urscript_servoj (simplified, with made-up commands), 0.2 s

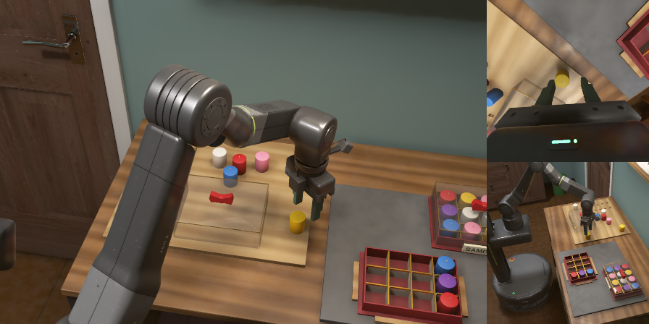R joints 25 47 71 -1 62 20, 553 -307 96, 0 -1 -100, -71 -71 1, 50. Torso joints 403. Base. Camera -354 -319 1066, 72 12 -68, 18 -98 1
servoj([0.4409, 0.8209, 1.2410, -0.0105, 1.0775, 0.3510])
rq_move(138)
set_torso([0.403])
set_base([0.000, 0.000, 0.0000])

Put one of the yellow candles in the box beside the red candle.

servoj([0.4157, 0.8217, 1.2589, -0.0061, 1.0595, 0.3735])
set_base([0.000, 0.000, 0.0004])
